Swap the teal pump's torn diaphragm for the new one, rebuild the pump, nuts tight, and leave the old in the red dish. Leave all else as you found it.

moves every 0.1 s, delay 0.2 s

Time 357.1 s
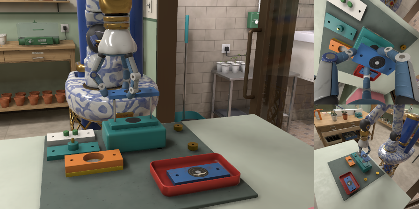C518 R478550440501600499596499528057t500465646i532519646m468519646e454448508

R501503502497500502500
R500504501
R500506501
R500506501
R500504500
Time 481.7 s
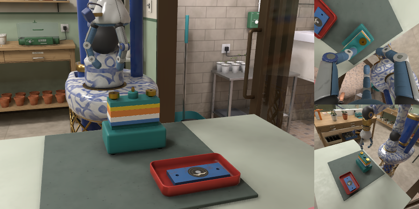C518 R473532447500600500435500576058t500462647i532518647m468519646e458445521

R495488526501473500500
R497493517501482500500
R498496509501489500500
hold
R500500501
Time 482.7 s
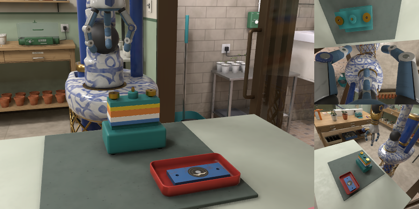C518 R469525461500600500405500531079t500452646i541524647m459524646e449444537

hold
hold
hold
hold
hold
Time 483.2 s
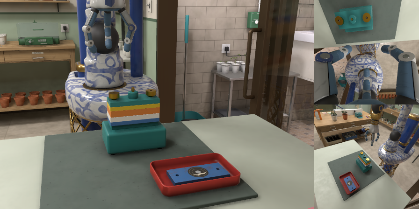C518 R469525461500600500405500531079t500452646i541524647m459524646e449444537

done
